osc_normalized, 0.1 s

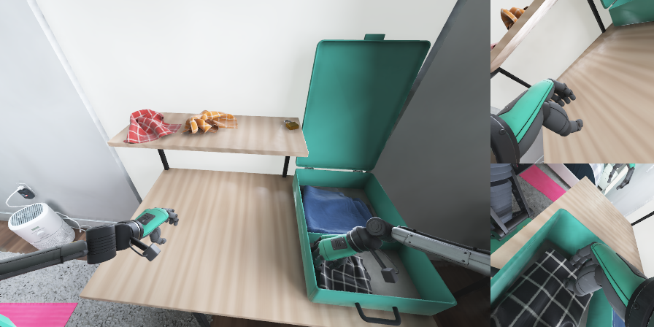R 387 -222 35, -1 -5 -100, -1 100 -5, 23, tips 15 28 124, 21 66 125, 4 66 125, -13 66 122, -28 68 109. L 401 293 129, 20 -2 -98, -96 21 -20, 44, tips 15 -17 124, 21 -77 125, 4 -77 125, -13 -77 122, -28 -79 110. Base. Head 6 37. Camera 97 9 676, 77 8 -63, 11 -99 0

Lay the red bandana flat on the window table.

[0.001, -0.005, 0.025, 0.000, 0.000, 0.000, 0.45, 0.000, 0.013, 0.000, 0.000, -0.012, 0.000, 0.000, -0.012, 0.000, 0.000, -0.013, 0.000, 0.000, -0.012, 0.000, 0.000, 0.000, 0.000, 0.000, 0.000, 0.000, 0.07, 0.000, 0.000, 0.000, 0.000, 0.000, 0.000, 0.000, 0.000, 0.000, 0.000, 0.000, 0.000, 0.000, 0.000, 0.000, 0.000, 0.000, 0.000, 0.000, 0.000]
